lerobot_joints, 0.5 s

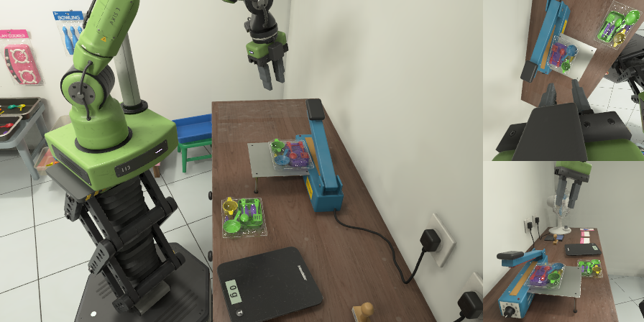R joints -44 26 10 92 4 48 63, 315 369 352, 12 21 -97, -22 -95 -24, 33. Torso joints 309. Camera 826 -355 759, -52 60 -61, 76 66 0
{"j1.pos": -43.8, "j2.pos": 26.3, "j3.pos": 10.0, "j4.pos": 91.8, "j5.pos": 3.6, "j6.pos": 47.9, "j7.pos": 63.1, "grip.pos": 35, "t1.pos": 309.4}

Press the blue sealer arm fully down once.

{"j1.pos": -48.1, "j2.pos": 34.3, "j3.pos": 13.1, "j4.pos": 90.5, "j5.pos": 9.9, "j6.pos": 25.4, "j7.pos": 78.9, "grip.pos": 0, "t1.pos": 309.4}
